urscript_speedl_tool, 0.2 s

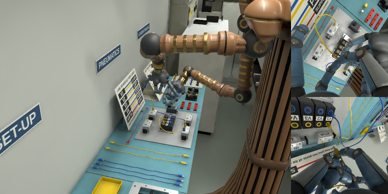R 166 863 1670, -56 63 -53, -45 -78 -44, 0, tips 0 28 137, 13 -1 179, 0 -23 93, -13 0 180. L 116 778 1675, 10 94 34, 41 -35 84, 0, tips 0 7 164, 116 0 177, 0 -8 163, -127 0 172. Base. Camera 1071, 1 44 90, 100 -2 0

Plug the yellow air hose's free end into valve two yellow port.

speedl(in_tool([0.001, -0.147, 0.132, -0.01, 0.00, 0.02]), a=5) # right
rq_move(255) # right
set_thumb([0.000, 0.000, 0.000]) # right
set_index([0.000, 0.000, 0.000]) # right
set_middle([0.000, 0.000, 0.000]) # right
set_ring([0.000, 0.000, 0.000]) # right
speedl(in_tool([-0.006, -0.073, 0.188, 0.00, 0.00, 0.00]), a=5) # left
rq_move(255) # left
set_thumb([0.000, 0.000, 0.000]) # left
set_index([0.000, 0.000, 0.000]) # left
set_middle([0.000, 0.000, 0.000]) # left
set_ring([0.000, 0.000, 0.000]) # left
set_base([0.000, 0.000, 0.00])
